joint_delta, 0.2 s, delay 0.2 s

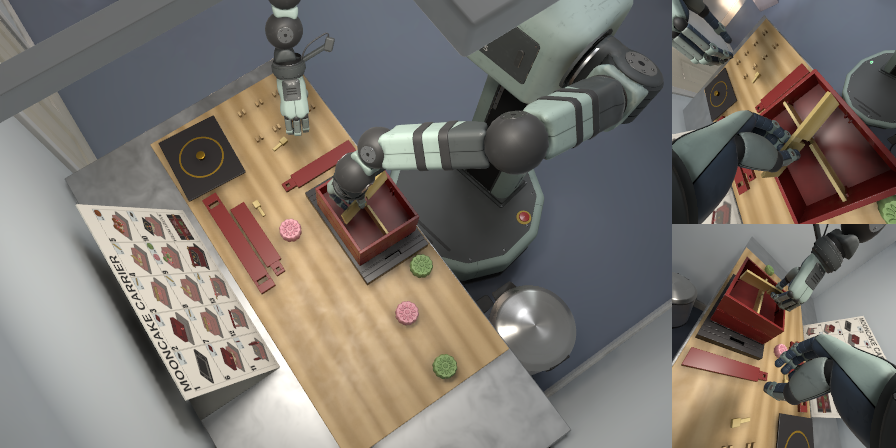R joints 133 65 41 122 36 -8 -85, 442 -223 175, 0 0 -100, 62 78 0, 22, tips 12 22 105, 18 57 105, 3 57 105, -11 57 102. L joints 117 -3 50 80 39 -35 -85, 479 -18 147, -5 44 -90, -2 90 44, 0, tips 14 -34 104, 19 -46 103, 4 -46 101, -10 -56 102. Torso joints 816. Base. Camera 806 310 1351, -21 -26 -94, -72 69 -3

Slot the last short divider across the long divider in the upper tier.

R500501500500500500499499t500500500i500500500m500500500r500500500 L496484484488482484455500t501483493i499508496m499506497r500499500 B500500500
